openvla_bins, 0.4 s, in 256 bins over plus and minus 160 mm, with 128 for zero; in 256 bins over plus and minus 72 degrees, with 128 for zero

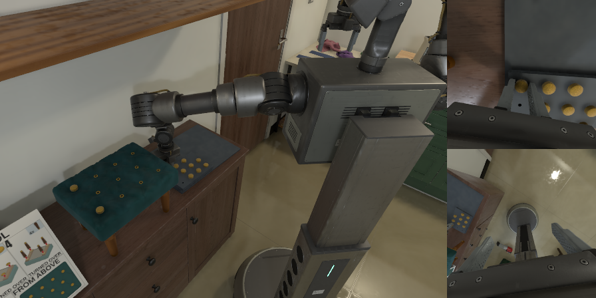R 424 -385 1115, -6 77 64, 99 -4 14, 110. L -251 95 1324, -6 77 63, 75 -38 54, 26. Base. Camera 970, 6 -77 -64

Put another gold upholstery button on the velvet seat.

128 128 128 128 128 128 255 129 123 124 128 128 128 0 128 128 128
